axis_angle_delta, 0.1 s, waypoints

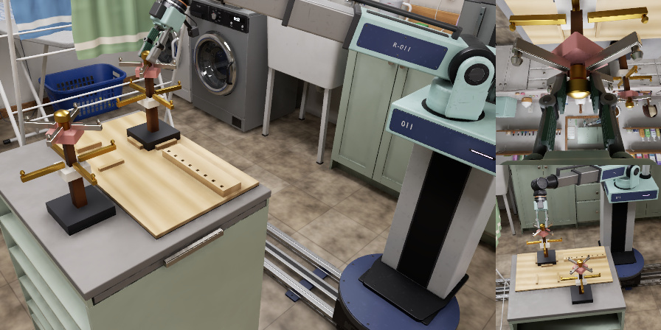R 625 -593 260, 61 -1 -79, 1 100 0, 28. Base. Camera 1222 390 635, -60 -60 -53, -72 69 4

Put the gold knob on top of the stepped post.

position: 0.0 0.0 0.0; rotation: 0.74 0.63 -0.22 0.3; gripper: 4.4
base: 0.0 0.0 0.0
